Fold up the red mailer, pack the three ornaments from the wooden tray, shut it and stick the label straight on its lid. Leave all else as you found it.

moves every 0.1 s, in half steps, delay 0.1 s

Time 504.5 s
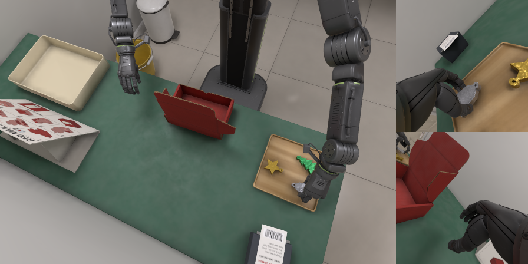C568 R422679370502594466506466406052t513507605i518572605m503572605r490572602l477574592e407635480 L568707277500600500544500590032t513484604i520440605m505440605r492467549l482467544e589637365

L483410533
L468412555
L451416578500502500500r499499499l500499499
L441424593
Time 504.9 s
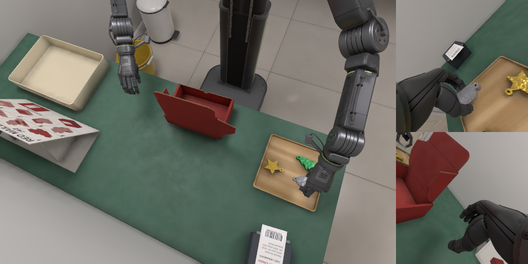C568 R422679370502594466506466406052t513507605i518572605m503572605r490572602l477574592e407635480 L565693281501600500544500590032t513484604i520440605m505440605r492466548l482466544e599635370

L431444605499504502500
L426468614
L423486620501504502500r500499499
L422492622
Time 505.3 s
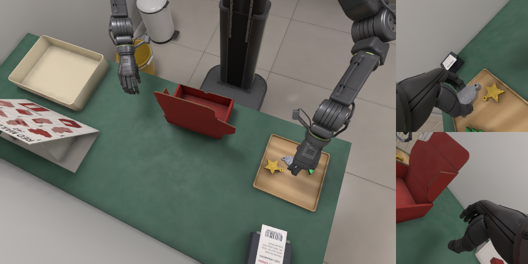C568 R422679370502594466506466406052t513507605i518572605m503572605r490572602l477574592e407635480 L555685297501600499545501589032t513484605i520440605m505440605r491465547l482465543e609633378

L422494622
L422496622502504501500
L422496622
L422496622
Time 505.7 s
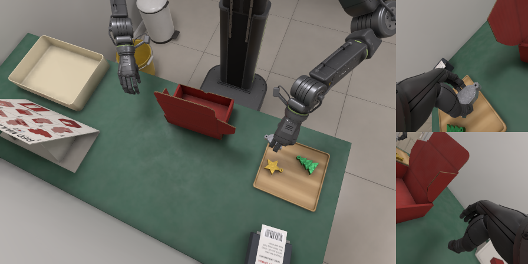C568 R422679370502594466506466406052t513507605i518572605m503572605r490572602l477574592e407635480 L543684316501600499547501588032t513484605i520440605m505440605r491464547l482465543e612636384

L422496622
L421494619501502502500
L411496604501504502500e454550523
L400498584
